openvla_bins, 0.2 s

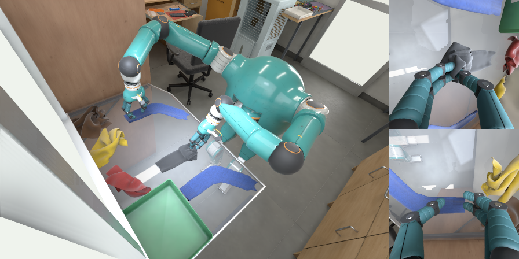R -260 -79 843, -12 61 78, -76 45 -47, 34, tips 0 -26 145, 12 25 147, -12 25 146. L -4 74 830, -51 73 46, -64 4 -77, 0, tips 0 7 146, 12 -6 146, -12 -6 147. Base. Camera 1574, 12 -61 -78

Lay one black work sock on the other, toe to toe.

128 128 128 128 128 128 69 128 128 128 128 128 128 128 128 128 130 128 129 128 128 128 0 128 143 135 128 115 133 128 114 133 128 128 128
